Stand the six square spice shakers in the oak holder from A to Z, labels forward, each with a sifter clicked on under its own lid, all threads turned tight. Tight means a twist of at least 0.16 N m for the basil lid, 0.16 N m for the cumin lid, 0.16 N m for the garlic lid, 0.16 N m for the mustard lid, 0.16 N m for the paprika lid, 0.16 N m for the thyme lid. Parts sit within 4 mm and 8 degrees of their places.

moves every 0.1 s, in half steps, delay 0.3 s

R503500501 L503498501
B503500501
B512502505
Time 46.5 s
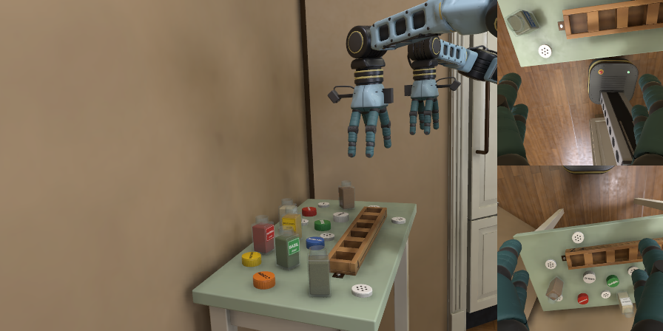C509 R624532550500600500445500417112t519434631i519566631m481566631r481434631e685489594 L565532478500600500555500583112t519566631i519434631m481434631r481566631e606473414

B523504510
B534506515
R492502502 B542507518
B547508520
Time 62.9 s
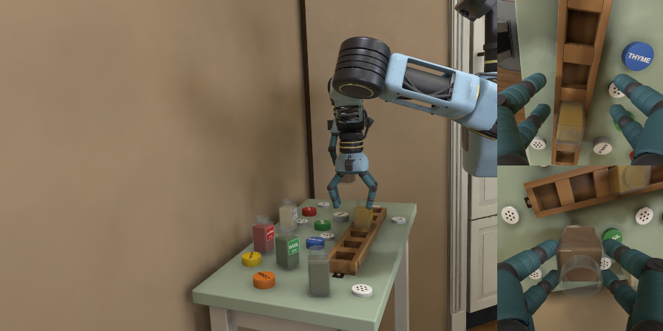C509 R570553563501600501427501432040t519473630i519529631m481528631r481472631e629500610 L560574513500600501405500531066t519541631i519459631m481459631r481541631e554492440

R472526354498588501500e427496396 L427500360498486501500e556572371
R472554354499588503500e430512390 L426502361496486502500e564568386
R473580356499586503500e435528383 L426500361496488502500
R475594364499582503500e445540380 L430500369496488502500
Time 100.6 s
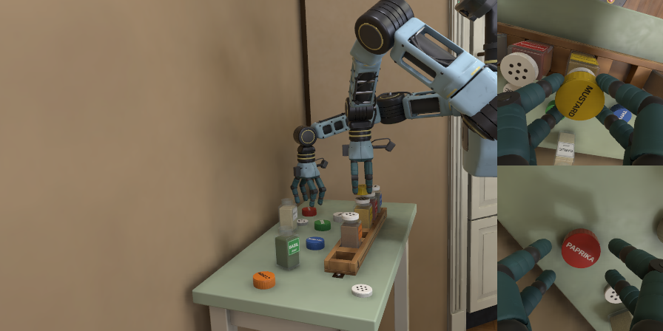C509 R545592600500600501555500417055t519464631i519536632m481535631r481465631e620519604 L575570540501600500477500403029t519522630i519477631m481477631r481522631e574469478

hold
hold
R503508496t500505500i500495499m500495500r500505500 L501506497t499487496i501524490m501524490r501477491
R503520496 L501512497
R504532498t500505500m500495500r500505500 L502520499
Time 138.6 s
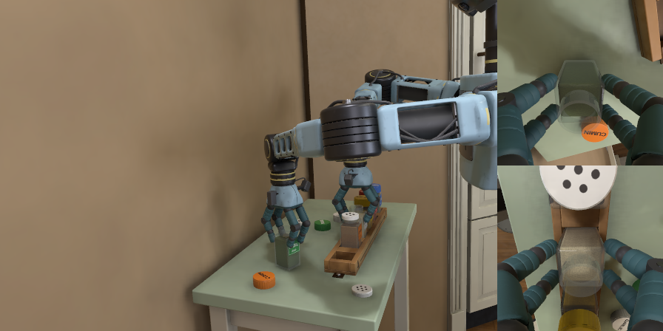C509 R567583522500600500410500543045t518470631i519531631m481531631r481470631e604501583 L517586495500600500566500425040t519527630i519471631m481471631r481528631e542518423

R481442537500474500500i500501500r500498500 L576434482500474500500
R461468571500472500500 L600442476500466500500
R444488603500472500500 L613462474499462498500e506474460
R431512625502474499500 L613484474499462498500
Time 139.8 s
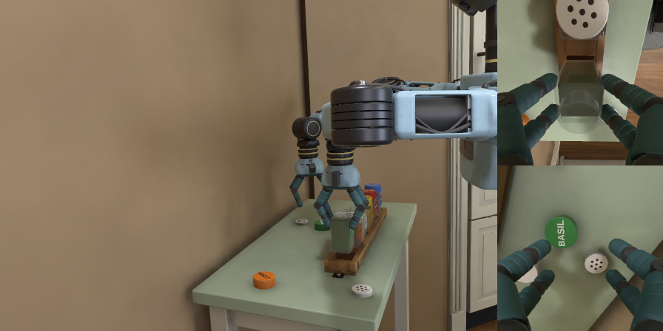C509 R540587569501600498400501498056t518464631i519536631m481536631r481463631e610510590 L549576487500600500590500456040t519527630i519471631m481471631r481528631e543511411

hold
hold
hold
hold
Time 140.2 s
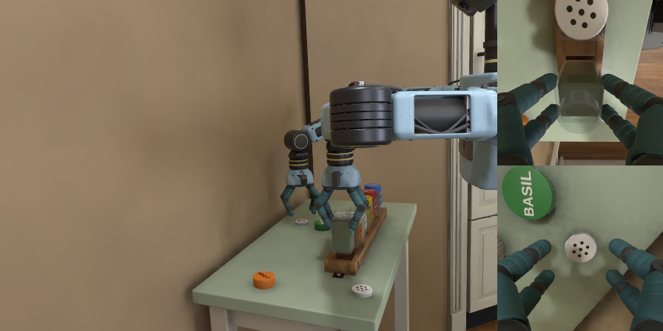C509 R536593576500600499400500494056t518464631i519536631m481536631r481463631e608514589 L550576487500600500590500456040t519527630i519471631m481471631r481528631e543511411

hold
R501498497
hold
R501500497
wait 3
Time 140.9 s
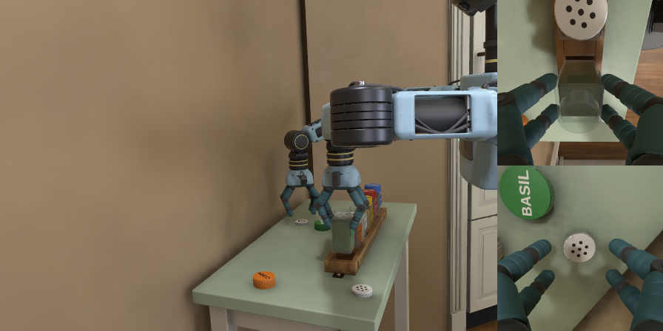C509 R536593576500600500400500494056t518464631i519536631m481536631r481463631e608514589 L550576487500600500590500456040t519527630i519471631m481471631r481528631e543511412

R504508498t500505501i500495500m500495500r500505500 L502506499
R504518498 L502514499
R504530498t500505500i500495500m500495500r500505500 L502522499
R502534499t500505500i500495500m500495500r500505500 L500528500
R503530501t500505500i500495500m500495500r500505500 L502530499
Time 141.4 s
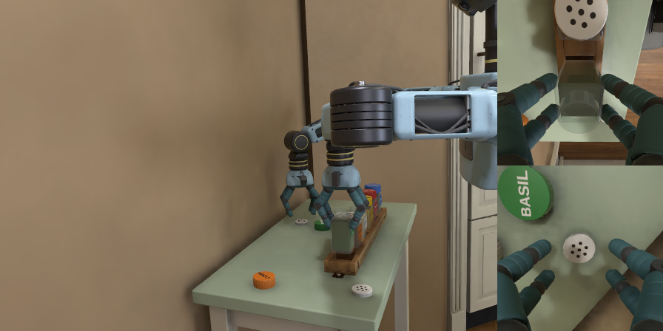C509 R536594576500600500400500494052t518466631i519534631m481535631r481465631e608515588 L550577487500600500590500456040t519527630i519471631m481471631r481528631e543512412

R503522501t500505500i500495500m500495500r500505500 L502530499
R504512498t500505500i500495500m500495500r500506500 L504522498
Rt500505500i500495500m500495500r500506500 L502514499
Rt500505500i500495500m500495500r500506500
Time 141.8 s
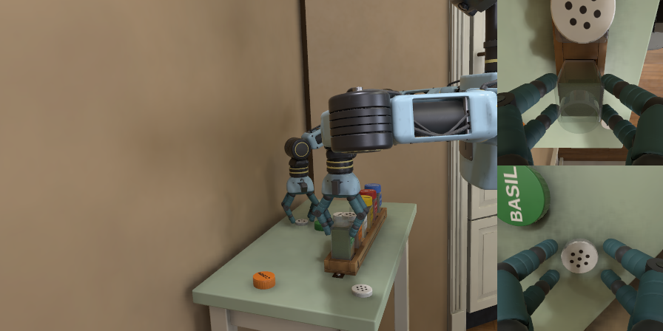C509 R536600576500600500400500494041t518472631i519529631m481529631r481471631e607518588 L549582487500600500590500456040t519527630i519471631m481471631r481528631e543514412

R502500499t500505500i500495500m500495500r500506500 L502502499
Rt500505500i500495500m500495500r500506500
Rt500505500i500495500m500495500r500506500
Rt500501500i500495500m500499500r500506500
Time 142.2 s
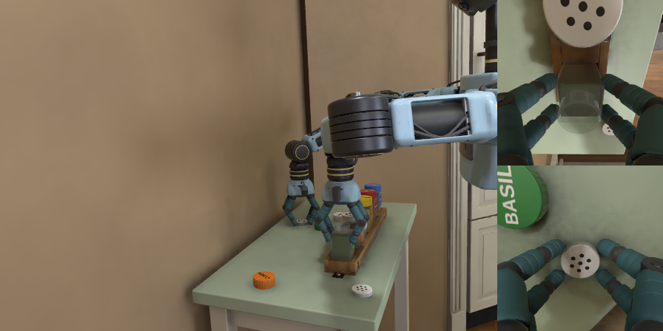C509 R536601576500600500400500494029t518478631i519523631m481524631r481476631e607518588 L549584487500600500590500456040t519527630i519471631m481471631r481528631e543515412

Rt500501500i500499500m500499500r500502500 Lt500485496i499525492m499526492r499476492
Rt500507498i500491497m500490497r500510497
Rt500513495i500482493m500480493r500519492
Rt500517493i500476489m500474489r500525488
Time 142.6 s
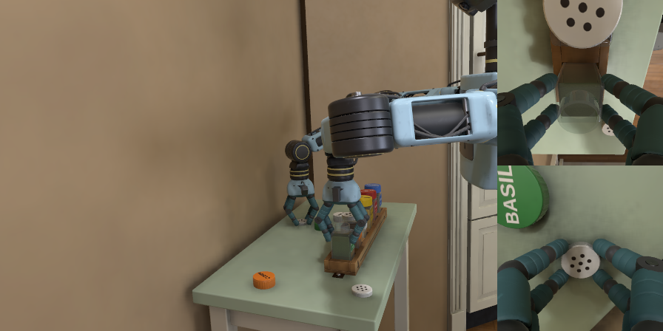C509 R536601576500600500400500494023t519481632i519520631m481522631r481480632e607518588 L550584487500600500590500456040t519527630i519471631m481471631r481528631e543515413

Rr500524489 L502498499
hold
Rr500522490
Rt499510496i500483492m500483492r500518492
